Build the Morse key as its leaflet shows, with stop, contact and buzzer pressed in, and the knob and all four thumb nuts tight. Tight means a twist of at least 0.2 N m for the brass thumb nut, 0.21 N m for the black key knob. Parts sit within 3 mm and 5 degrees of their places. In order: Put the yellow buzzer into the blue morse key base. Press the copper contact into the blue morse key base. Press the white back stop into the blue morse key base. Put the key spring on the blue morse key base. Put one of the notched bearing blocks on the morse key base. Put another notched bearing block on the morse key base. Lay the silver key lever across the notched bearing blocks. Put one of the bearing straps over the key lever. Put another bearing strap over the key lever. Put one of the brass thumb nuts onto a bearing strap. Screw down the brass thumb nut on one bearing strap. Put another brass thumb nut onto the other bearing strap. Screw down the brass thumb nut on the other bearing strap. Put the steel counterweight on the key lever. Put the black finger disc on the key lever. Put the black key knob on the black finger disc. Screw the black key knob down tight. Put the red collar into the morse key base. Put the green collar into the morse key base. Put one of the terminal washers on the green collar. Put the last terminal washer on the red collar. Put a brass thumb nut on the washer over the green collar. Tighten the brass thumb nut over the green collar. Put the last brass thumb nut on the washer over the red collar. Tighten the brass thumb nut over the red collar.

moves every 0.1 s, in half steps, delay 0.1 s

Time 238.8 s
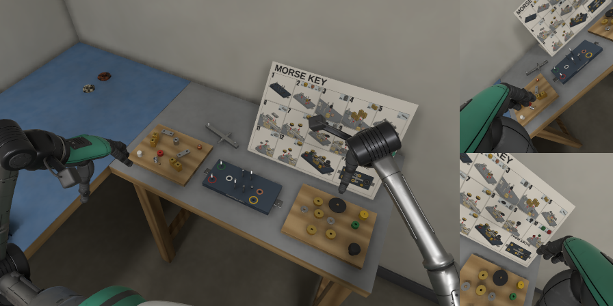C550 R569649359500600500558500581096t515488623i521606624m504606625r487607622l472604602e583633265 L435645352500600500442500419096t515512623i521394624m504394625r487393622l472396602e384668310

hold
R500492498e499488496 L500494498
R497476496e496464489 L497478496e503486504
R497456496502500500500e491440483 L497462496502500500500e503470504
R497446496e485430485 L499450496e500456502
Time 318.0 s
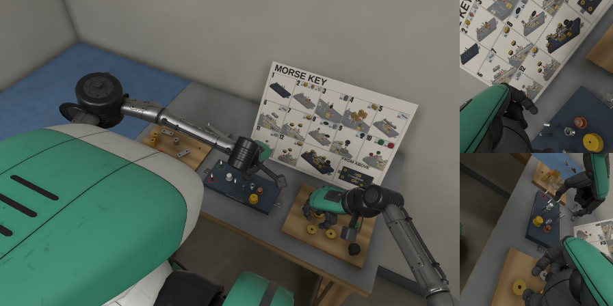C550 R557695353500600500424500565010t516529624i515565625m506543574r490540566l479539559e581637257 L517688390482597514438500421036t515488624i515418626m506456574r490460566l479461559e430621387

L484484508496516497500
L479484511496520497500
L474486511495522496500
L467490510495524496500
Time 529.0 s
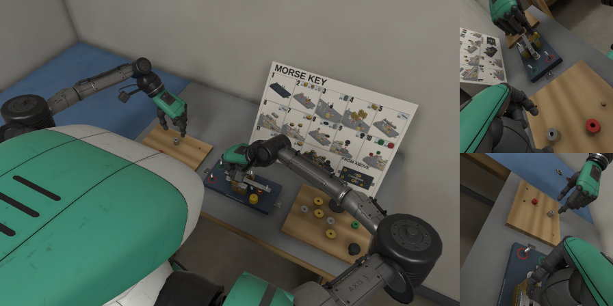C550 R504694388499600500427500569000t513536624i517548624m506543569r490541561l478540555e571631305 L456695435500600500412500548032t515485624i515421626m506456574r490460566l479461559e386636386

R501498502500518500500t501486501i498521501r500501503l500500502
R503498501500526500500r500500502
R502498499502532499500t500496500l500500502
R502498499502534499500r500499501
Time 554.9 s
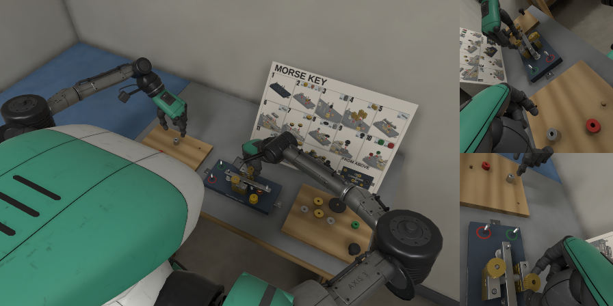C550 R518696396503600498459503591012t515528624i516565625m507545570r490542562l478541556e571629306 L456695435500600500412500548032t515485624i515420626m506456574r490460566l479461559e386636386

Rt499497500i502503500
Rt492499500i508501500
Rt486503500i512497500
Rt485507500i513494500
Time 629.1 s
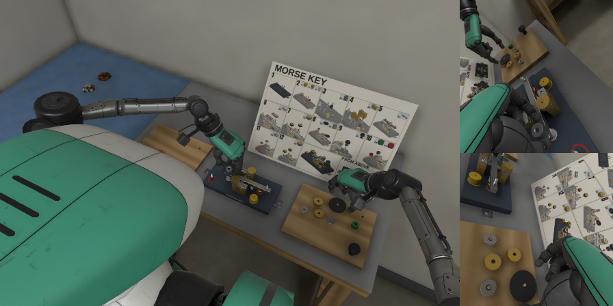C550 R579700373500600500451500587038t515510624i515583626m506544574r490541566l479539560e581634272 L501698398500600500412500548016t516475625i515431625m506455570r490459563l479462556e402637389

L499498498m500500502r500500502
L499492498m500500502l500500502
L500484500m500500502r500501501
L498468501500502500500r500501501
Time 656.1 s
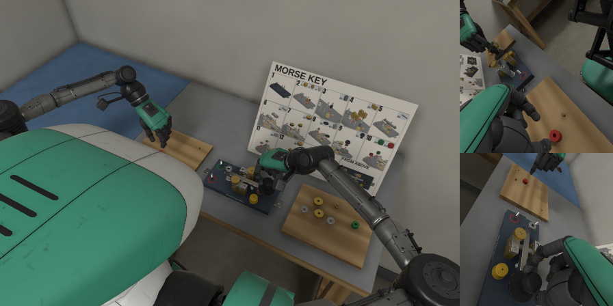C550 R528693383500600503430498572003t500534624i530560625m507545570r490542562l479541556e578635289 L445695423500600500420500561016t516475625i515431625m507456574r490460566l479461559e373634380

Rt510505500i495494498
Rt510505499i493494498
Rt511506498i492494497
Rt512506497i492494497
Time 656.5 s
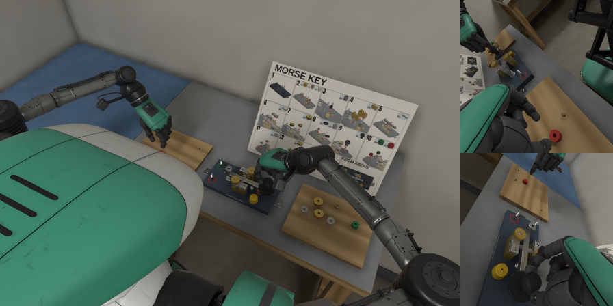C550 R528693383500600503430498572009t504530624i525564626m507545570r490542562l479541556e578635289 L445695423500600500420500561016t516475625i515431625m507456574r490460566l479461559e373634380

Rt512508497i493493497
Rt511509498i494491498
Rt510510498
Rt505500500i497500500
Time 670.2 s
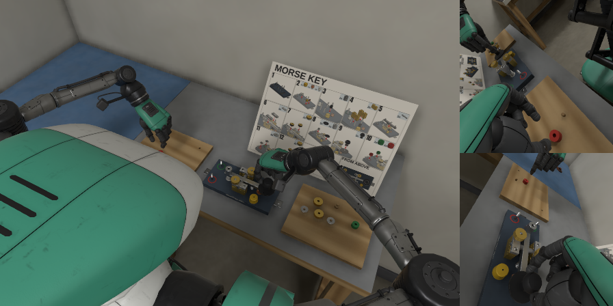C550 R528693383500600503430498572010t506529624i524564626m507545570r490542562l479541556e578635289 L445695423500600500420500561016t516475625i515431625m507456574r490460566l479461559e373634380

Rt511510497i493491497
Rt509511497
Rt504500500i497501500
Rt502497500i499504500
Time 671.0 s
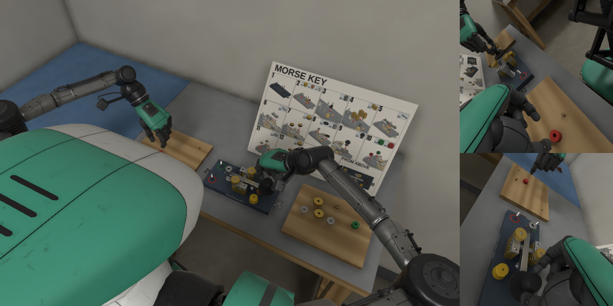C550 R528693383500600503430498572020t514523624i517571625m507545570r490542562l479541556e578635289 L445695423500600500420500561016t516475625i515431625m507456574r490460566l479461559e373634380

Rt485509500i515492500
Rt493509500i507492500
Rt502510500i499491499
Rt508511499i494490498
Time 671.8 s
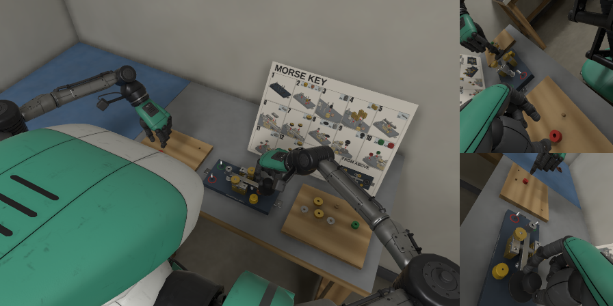C550 R528693383500600503430498572004t501533625i530561626m507545570r490542562l479541556e578635289 L445695423500600500420500561016t516475625i515431625m507456574r490460566l479461559e373634380

Rt511505498i492495497
Rt512506498i492494497
Rt512508498i492493498
Rt512509497i494492497
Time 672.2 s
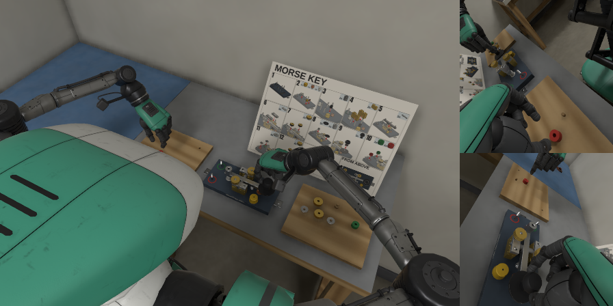C550 R528693383500600503430498572011t507528624i522565626m507545570r490542562l479541556e578635289 L445695423500600500420500561016t516475625i515431625m507456574r490460566l479461559e373634380

Rt510510497i495491497
Rt506500500i496500500
Rt504498500i498502500
Rt502496500i499504500
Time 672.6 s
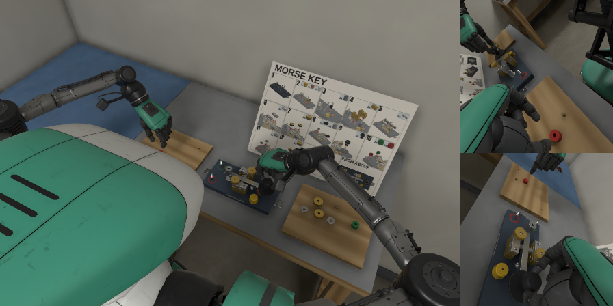C550 R528693383500600503430498572015t515526625i515568626m507545570r490542562l479541556e578635289 L445695423500600500420500561016t516475625i515431625m507456574r490460566l479461559e373634380

Rt499497499i502503499
Rt491499500i508501500
Rt485504500i515497500
Rt483508500i516493500
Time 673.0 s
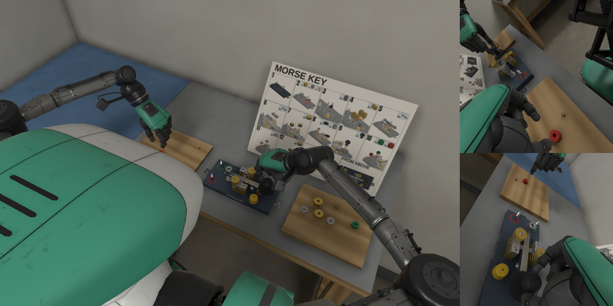C550 R528693383500600503430498572019t511523624i520571625m507545570r490542562l479541556e578635289 L445695423500600500420500561016t516475625i515431625m507456574r490460566l479461559e373634380

Rt489509500i510492500
Rt498509499i501491499
Rt506510499i495490498
Rt509510499i494490498
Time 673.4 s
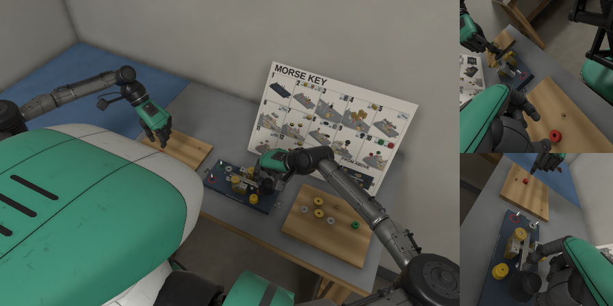C550 R528693383500600503430498572004t499534624i532561625m507545570r490542562l479541556e578635289 L445695423500600500420500561016t516475625i515431625m507456574r490460566l479461559e373634380

Rt509506500i495493498
Rt509505500i495494498
Rt510505499i494495497
Rt511505498i493495497
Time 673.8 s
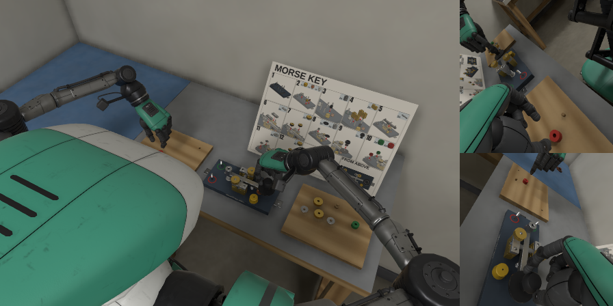C550 R528693383500600503430498572005t501533624i529561625m507545570r490542562l479541556e578635289 L445695423500600500420500561016t516475625i515431625m507456574r490460566l479461559e373634380

Rt512506498i493494497
Rt512506498i492493498
Rt512508498i493492498
Rt511509497i494491497
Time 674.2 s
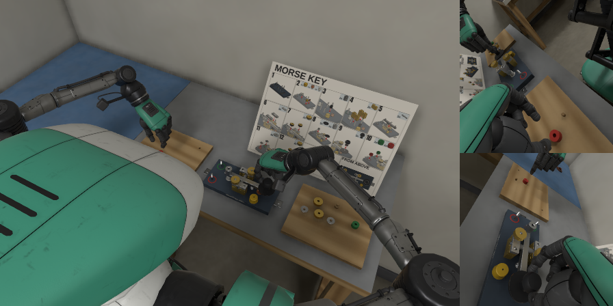C550 R528693383500600503430498572012t509528624i521566626m507545570r490542562l479541556e578635289 L445695423500600500420500561016t516475625i515431625m507456574r490460566l479461559e373634380

Rt509510497i497490497
Rt504499500i497501500
Rt503496500i499504500
Rt501496500i500505500
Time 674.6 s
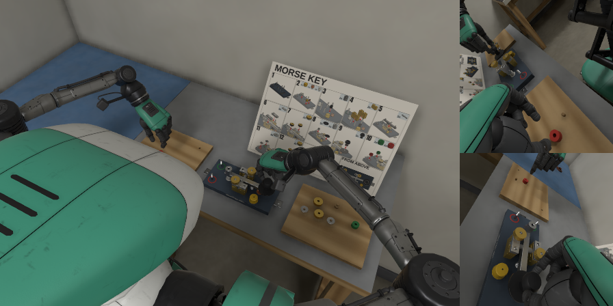C550 R528693383500600503430498572015t516526624i515568626m507545570r490542562l479541556e578635289 L445695423500600500420500561016t516475625i515431625m507456574r490460566l479461559e373634380

Rt495498500i505503500
Rt487501500i512499500
Rt483506500i516494500
Rt485508500i513492500
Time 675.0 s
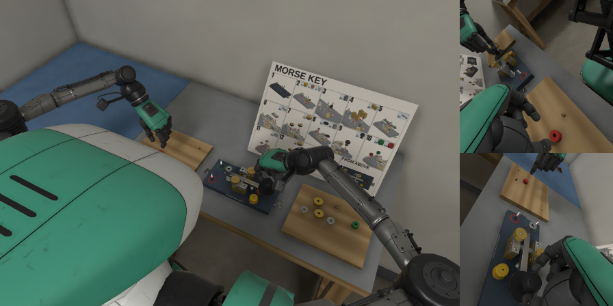C550 R528693383500600503430498572018t508524624i524570626m507545570r490542562l479541556e578635289 L445695423500600500420500561016t516475625i515431625m507456574r490460566l479461559e373634380

Rt494509499i505491499
Rt503510499i498490498
Rt508511499i494490498
Rt509506500
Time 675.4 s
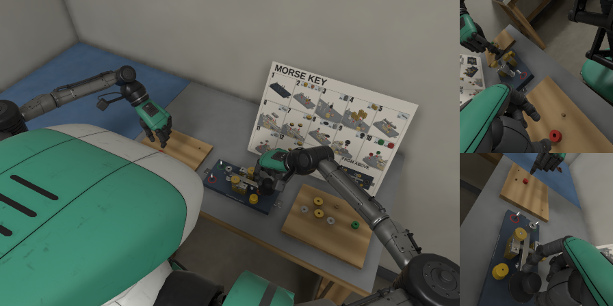C550 R528693383500600503430498572003t500535624i531560625m507545570r490542562l479541556e578635289 L445695423500600500420500561016t516475625i515431625m507456574r490460566l479461559e373634380

Rt509505500i495494498
Ri494494498
Rt510505499i494495498
Rt511505498i493495497
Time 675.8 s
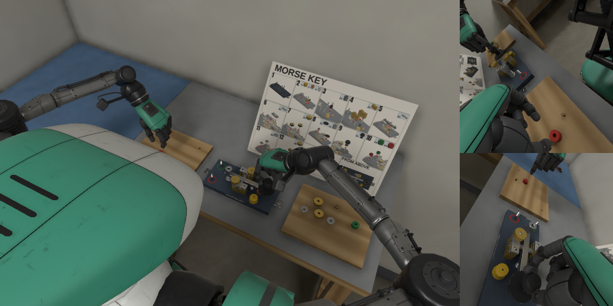C550 R528693383500600503430498572005t502533624i528562626m507545570r490542562l479541556e578635289 L445695423500600500420500561016t516475625i515431625m507456574r490460566l479461559e373634380

Rt513506498i493494497
Rt512507497i492493497
Rt511508497i493492497
Rt509509497
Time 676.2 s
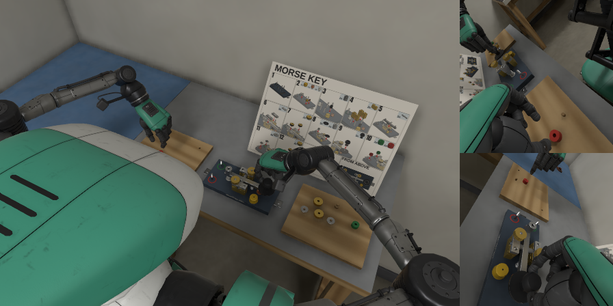C550 R528693383500600503430498572012t511529624i519566625m507545570r490542562l479541556e578635289 L445695423500600500420500561016t516475625i515431625m507456574r490460566l479461559e373634380

Rt505499500i497500500
Rt503496500i499503500
Rt502495500i499504500
Rt497496500i502503500
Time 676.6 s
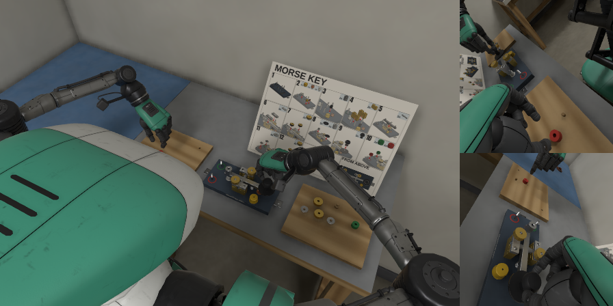C550 R528693383500600503430498572016t517525624i515569625m507545570r490542562l479541556e578635289 L445695423500600500420500561016t516475625i515431625m507456574r490460566l479461559e373634380

R500500500t490499500i509501500
Rt484504500i515496500
Rt484508500i516492500
Rt491509500i509492500
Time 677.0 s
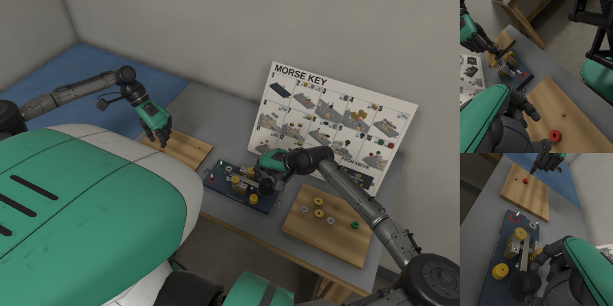C550 R528693383500600503430498572016t504525624i527568625m507545570r490542562l479541556e578635289 L445695423500600500420500561016t516475625i515431625m507456574r490460566l479461559e373634380

Rt500510500i500491499
Rt506511499i494490498
Rt508510499i493490498
Rt509506499i495494498
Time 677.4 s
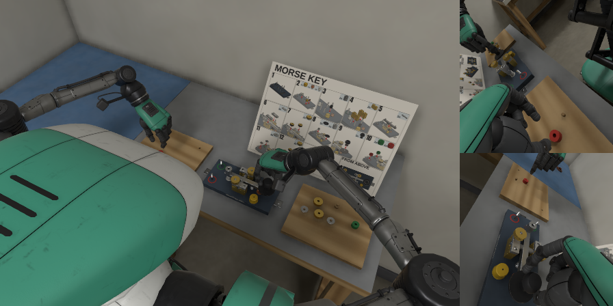C550 R528693383500600503430498572003t500534624i531560625m507545570r490542562l479541556e578635289 L445695423500600500420500561016t516475625i515431625m507456574r490460566l479461559e373634380

Ri495494498
Rt510505499i494495497
Rt511506498i493495497
Rt512506498i493494497
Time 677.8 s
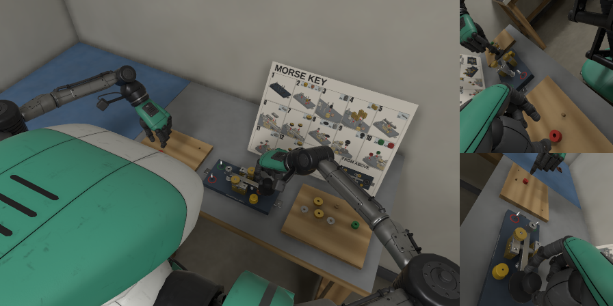C550 R528693383500600503430498572007t503531624i527562625m507545570r490542562l479541556e578635289 L445695423500600500420500561016t516475625i515431625m507456574r490460566l479461559e373634380

Rt513507498i493493498
Rt512509498i493492498
Rt511510497
Ri497490497
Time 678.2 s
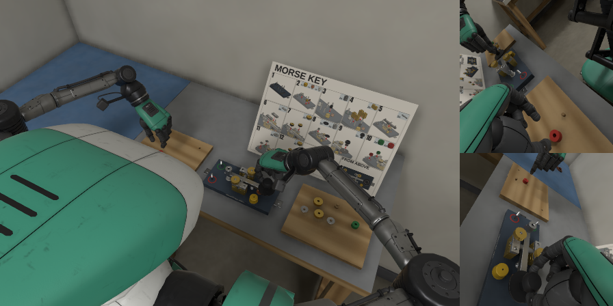C550 R528693383500600503430498572013t512527625i518567626m507545570r490542562l479541556e578635289 L445695423500600500420500561016t516475625i515431625m507456574r490460566l479461559e373634380

Rt504499500i498502500
Rt502496500i498504500
Rt500496500i500504500
Rt494498500i507502500
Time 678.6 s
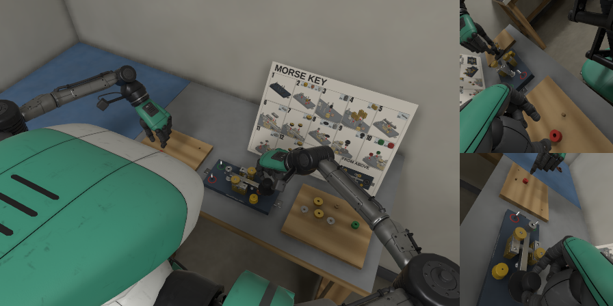C550 R528693383500600503430498572018t517524624i515569626m507545570r490542562l479541556e578635289 L445695423500600500420500561016t516475625i515431625m507456574r490460566l479461559e373634380

Rt486503500i513498500
Rt483507500i516493500
Rt488509499i512492499
Rt497509499i504492499
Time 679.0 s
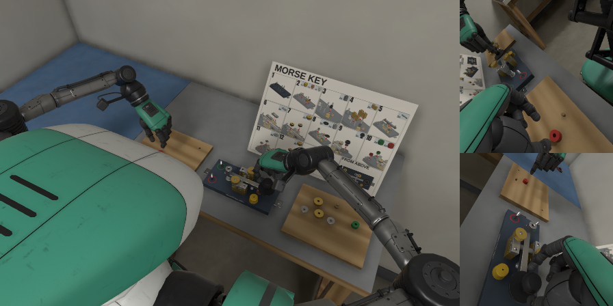C550 R528693383500600503430498572013t501527625i530566626m507545570r490542562l479541556e578635289 L445695423500600500420500561016t516475625i515431625m507456574r490460566l479461559e373634380

Rt504510499i496491498
Rt507510499i493490498
Rt509507500i495493498
Rt509506500i495494498
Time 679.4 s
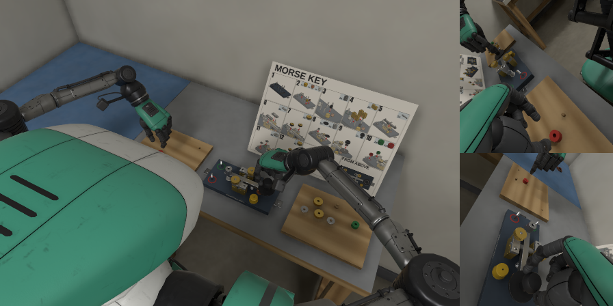C550 R528693383500600503430498572003t500534624i530560625m507545570r490542562l479541556e578635289 L445695423500600500420500561016t516475625i515431625m507456574r490460566l479461559e373634380

Rt510505500i495494498
Rt511506499i494494498
Rt512506498i493494497
Rt512507497i492494497
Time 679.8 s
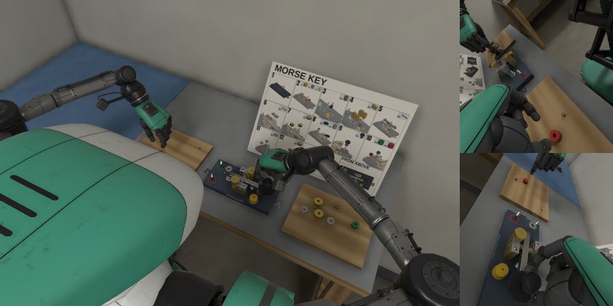C550 R528693383500600503430498572008t504531625i527563626m507545570r490542562l479541556e578635289 L445695423500600500420500561016t516475625i515431625m507456574r490460566l479461559e373634380

Rt512508497i492493497
Rt511509497i493492497
Rt509510498i496491498
Rt505500500i498501500
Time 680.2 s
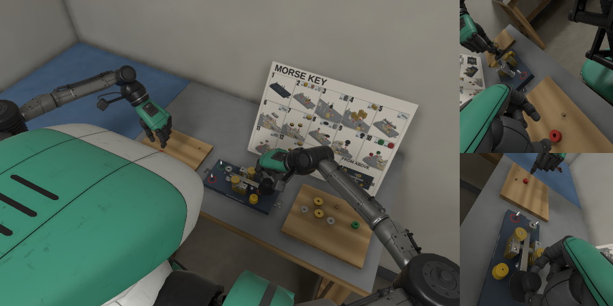C550 R528694383500600503430498572013t514527624i516566625m507545570r490542562l479541556e578635289 L445695423500600500420500561016t516475625i515431625m507456574r490460566l479461559e373634380

Rt503497500i499504500
Rt502496500i499504500
Rt496497500i503503500
Rt489501500i511500500
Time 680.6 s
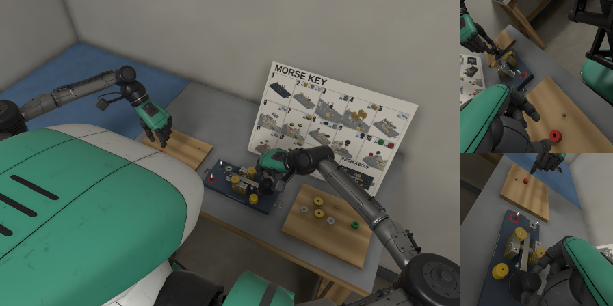C550 R528693383500600503430498572019t517524624i515570625m507545570r490542562l479541556e578635289 L445695423500600500420500561016t516475625i515431625m507456574r490460566l479461559e373634380

Rt483505500i516495500
Rt485508500i515492500
Rt493509499i507491499
Rt502510499i499491499
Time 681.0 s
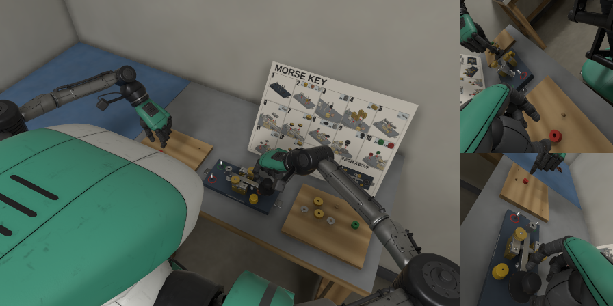C550 R528693383500600503430498572011t499529625i533565626m507545570r490542562l479541556e578635289 L445695423500600500420500561016t516475625i515431625m507456574r490460566l479461559e373634380

Rt507511499i494490498
Rt509507500i494492498
Ri495493498
Rt509506499i495494498
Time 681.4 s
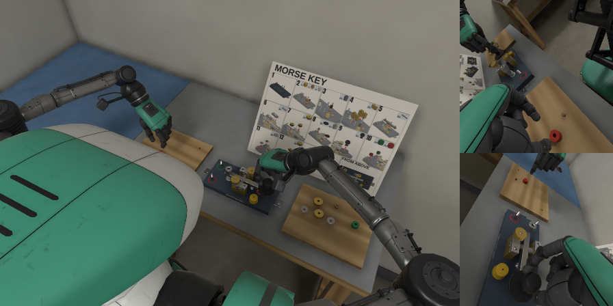C550 R528693383500600503430498572004t501533624i530560625m507545570r490542562l479541556e578635289 L445695423500600500420500561016t516475625i515431625m507456574r490460566l479461559e373634380

Rt510505499i494494498
Rt511505498i492495497
Rt513506498i492494497
Rt513508498i492493497
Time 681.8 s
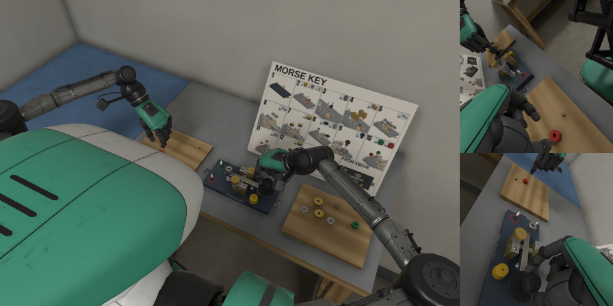C550 R528693383500600503430498572010t505530624i525564626m507545570r490542562l479541556e578635289 L445695423500600500420500561016t516475625i515431625m507456574r490460566l479461559e373634380

Rt512509497i493492497
Rt510510497
Rt505500500i496500500
Rt503498500i498502500
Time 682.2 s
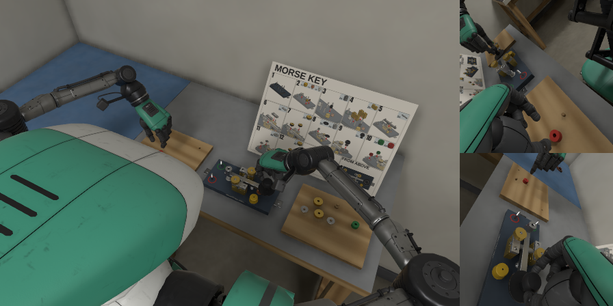C550 R528694383500600503430498572014t515527624i516567625m507545570r490542562l479541556e578635289 L445695423500600500420500561016t516475625i515431625m507456574r490460566l479461559e373634380

Rt502496500i499504500
Rt499497500i501503500
Rt492499500i508502500
Rt485504500i515497500
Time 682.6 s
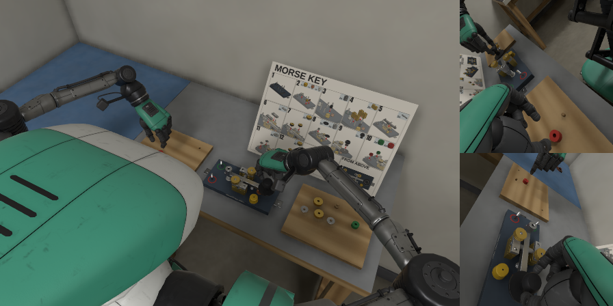C550 R528693383500600503430498572019t516523624i515571625m507545570r490542562l479541556e578635289 L445695423500600500420500561016t516475625i515431625m507456574r490460566l479461559e373634380

Rt483508500i516493500
Rt489509500i510492500
Rt498509499i502491499
Rt506510499i496490498
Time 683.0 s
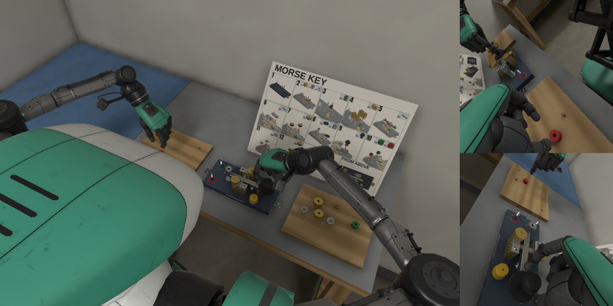C550 R528693383500600503430498572008t498531625i533564626m507545570r490542562l479541556e578635289 L445695423500600500420500561016t516475625i515431625m507456574r490460566l479461559e373634380

Rt508510499i493490498
Rt509506500i495493498
Ri495494498
Rt510505499i494494497
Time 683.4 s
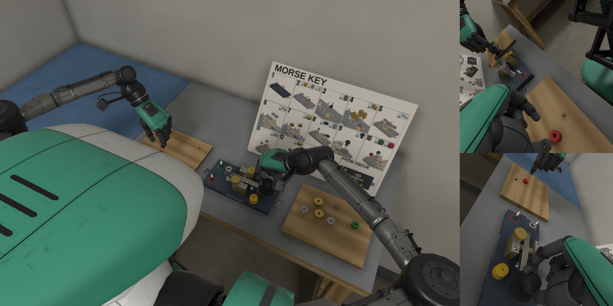C550 R528693383500600503430498572004t501534624i530560626m507545570r490542562l479541556e578635289 L445695423500600500420500561016t516475625i515431625m507456574r490460566l479461559e373634380

Rt511505498i493495497
Rt512506498i492494497
Rt513507498i493493498
Rt512508498i493492498
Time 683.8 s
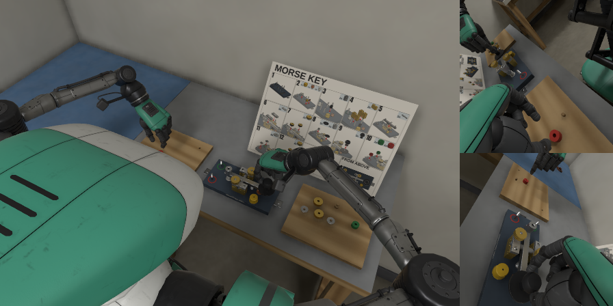C550 R528694383500600503430498572011t506529624i523565625m507545570r490542562l479541556e578635289 L445695423500600500420500561016t516475625i515431625m507456574r490460566l479461559e373634380

Rt511510497i494491497
Rt509511497
Rt505499499i498501499
Rt503496500i499504500
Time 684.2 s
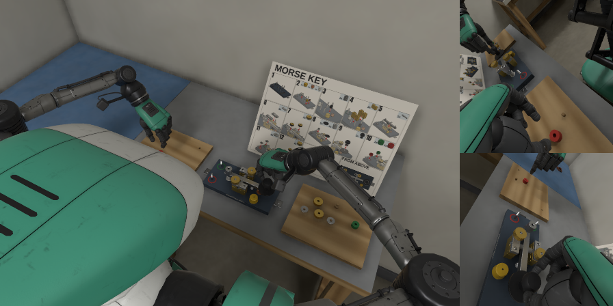C550 R528694383500600503430498572014t515527624i515567625m507545570r490542562l479541556e578635289 L445695423500600500420500561016t516475625i515431625m507456574r490460566l479461559e373634380

Rt501496500i500504500
R499500498t495498500i505503500
Rt487502500i512499500
Rt483506500i516494500
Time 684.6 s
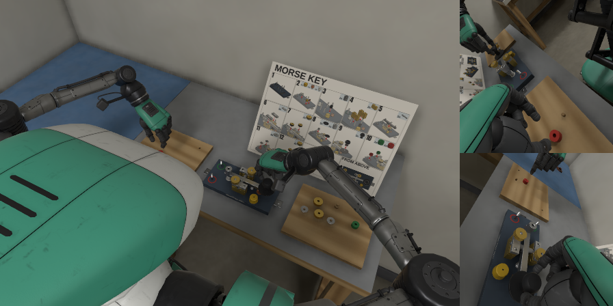C550 R528694383500600503430498572020t514523624i518571625m507545570r490542562l479541556e578635289 L445695423500600500420500561016t516475625i515431625m507456574r490460566l479461559e373634380

Rt486508500i514492500
Rt494509499i505492499
Rt503510499i498491498
Rt508511499i494489498
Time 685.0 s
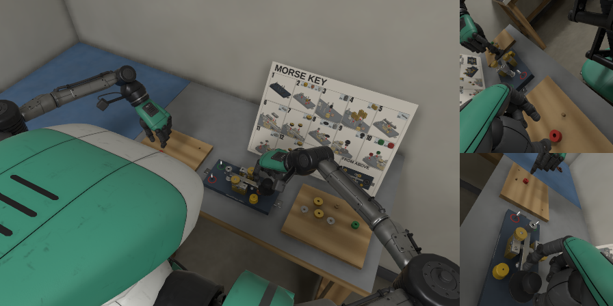C550 R528694383500600503430498572006t498532624i533562625m507545570r490542562l479541556e578635289 L445695423500600500420500561016t516475625i515431625m507456574r490460566l479461559e373634380

Rt509507500i494493499
Rt509506500
Rt509505499i494494498
Rt510506498i494494497
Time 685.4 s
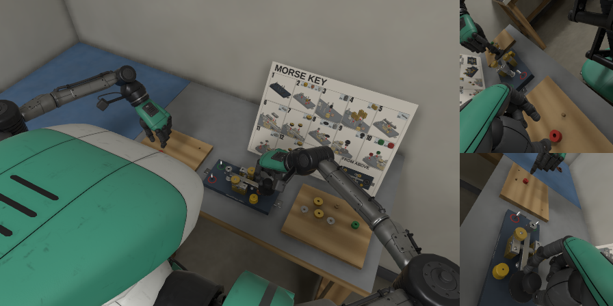C550 R528694383500600503430498572005t501533624i529561626m507545570r490542562l479541556e578635289 L445695423500600500420500561016t516475625i515431625m507456574r490460566l479461559e373634380

Rt511506498i493494497
Rt512507498i493494497
Rt512508498i492493498
Rt512509497i494492497
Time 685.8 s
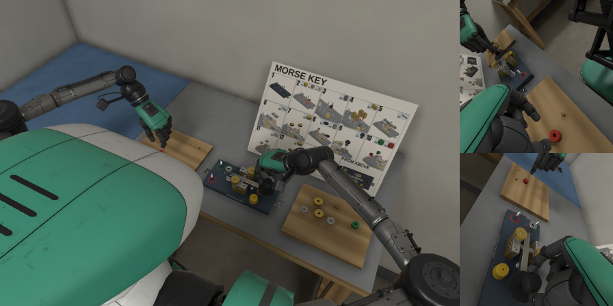C550 R528694383500600503430498572011t508528624i522565626m507545570r490542562l479541556e578635289 L445695423500600500420500561016t516475625i515431625m507456574r490460566l479461559e373634380

Rt510510497i496491497
Rt505500500i497500500
Rt503497500i498503500
Rt502496500i499504500
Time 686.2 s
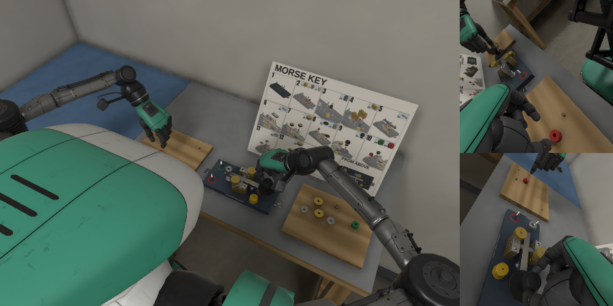C550 R528694383500600503430498572015t516526624i515568626m507545570r490542562l479541556e578635289 L445695423500600500420500561016t516475625i515431625m507456574r490460566l479461559e373634380

Rt498497500i502503500
Rt490500500i509501500
Rt484505500i515496500
Rt483508500i515492500
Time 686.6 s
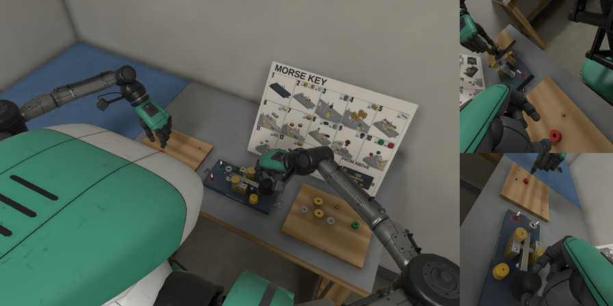C550 R528694383500600503430498572019t510524625i521571626m507545570r490542562l479541556e578635289 L445695423500600500420500561016t516475625i515431625m507456574r490460566l479461559e373634380

Rt491509499i509492499
Rt500509499i501491499
Rt507510499i495490498
Rt508510499i493490498
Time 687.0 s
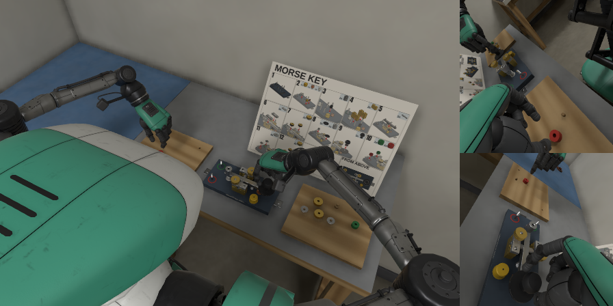C550 R528694383500600503430498572004t499533624i532560625m507545570r490542562l479541556e578635289 L445695423500600500420500561016t516475625i515431625m507456574r490460566l479461559e373634380

Rt509506500i495493498
Ri495494498
Rt510505499i494494497
Rt512505498i493495497
